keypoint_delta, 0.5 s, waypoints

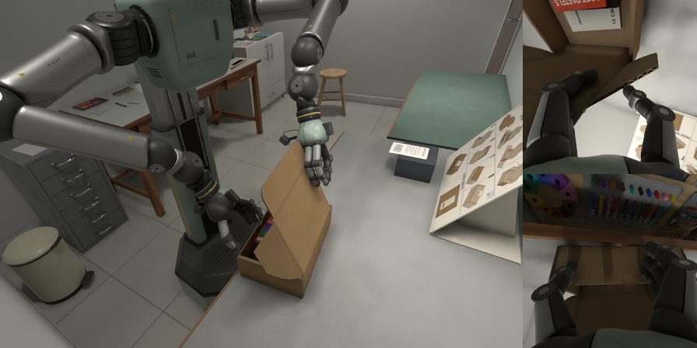R -86 553 517, 52 84 -15, 29 0 96, 99, tips 0 -59 145, 23 57 147, 0 57 147, -23 57 146. L 117 437 583, 14 84 -52, 59 35 72, 41, tips 0 29 145, 23 -25 146, 0 -29 147, -23 -28 147. Base. Camera 1388, -5 58 81, 100 9 0

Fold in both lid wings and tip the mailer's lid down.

R519500493490500491506501495t500500500i500500500m500500500r500500500 L523500479492500496496502504t500500500i500496500m500501500r500500500 B500500500
